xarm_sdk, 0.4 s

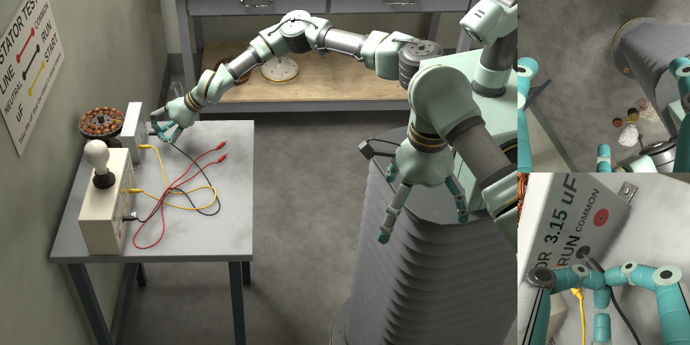R 653 -569 52, 69 -21 -69, -66 21 -72, 2, tips 0 -6 131, 9 4 133, -10 4 133. L 307 228 426, 0 0 -100, 0 -100 0, 142, tips 0 82 147, 71 -41 147, -71 -41 147. Base. Camera 737 810 1160, -20 -70 -69, -96 29 -2
right.set_servo_cartesian([653.1, -569.5, 51.6, -133.9, 0.2, -107.6])
right.set_gripper_position(10)
right.move_thumb(0.0, -6.1, 130.8)
right.move_index(9.0, 3.9, 133.4)
right.move_middle(-10.0, 3.5, 133.4)
left.set_servo_cartesian([306.7, 228.1, 426.0, -180.0, 0.1, 0.0])
left.set_gripper_position(850)
left.move_thumb(0.0, 82.0, 146.6)
left.move_index(71.1, -41.1, 146.5)
left.move_middle(-71.1, -41.0, 146.5)
base.move(0.0, 0.0, 0.0)

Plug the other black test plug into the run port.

right.set_servo_cartesian([664.3, -568.4, 45.4, -133.9, 0.4, -107.8])
right.set_gripper_position(0)
right.move_thumb(0.0, -4.2, 129.7)
right.move_index(2.0, 1.0, 129.1)
right.move_middle(-3.0, 1.4, 129.0)
left.set_servo_cartesian([306.9, 228.3, 426.0, -180.0, 0.1, 0.0])
base.move(0.1, 0.0, 0.0)
